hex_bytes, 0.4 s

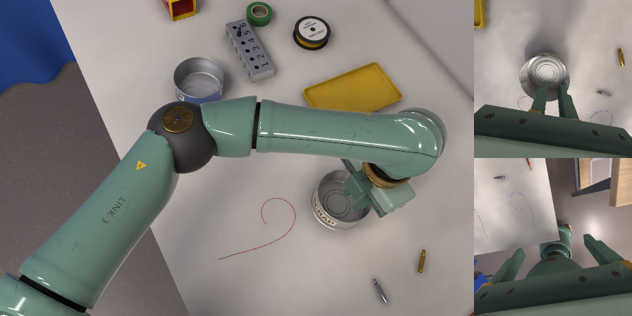R 200 462 -146, 0 100 0, 49 0 -87, 110. L 244 650 243, -1 100 1, 46 1 -89, 20. Base. Camera 732, 5 90 43, 100 -6 0

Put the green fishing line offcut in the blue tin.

8008008008008008000007FF837A82800800800D12800800800
